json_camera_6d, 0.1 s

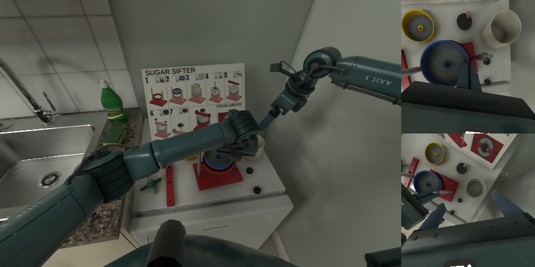R 226 -54 565, -27 53 80, 62 -54 57, 110. L 110 73 580, 6 43 90, 99 11 -12, 3. Base. Head -8 43. Camera 1426, 0 -73 -68
{"right": {"position": [0.226, -0.054, 0.565], "rotation": [-0.734, -0.653, 0.186, 0.622, -0.537, 0.570], "gripper": 0.110}, "left": {"position": [0.110, 0.073, 0.580], "rotation": [0.154, -0.898, 0.413, 0.986, 0.113, -0.121], "gripper": 0.003}, "base": [0.000, 0.000, 0.000], "head": [-0.148, 0.751]}

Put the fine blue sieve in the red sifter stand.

{"right": {"position": [0.226, -0.054, 0.564], "rotation": [-0.734, -0.653, 0.186, 0.622, -0.537, 0.570], "gripper": 0.110}, "left": {"position": [0.110, 0.079, 0.588], "rotation": [0.154, -0.898, 0.412, 0.986, 0.114, -0.120], "gripper": 0.000}, "base": [0.000, 0.000, 0.000], "head": [-0.149, 0.751]}
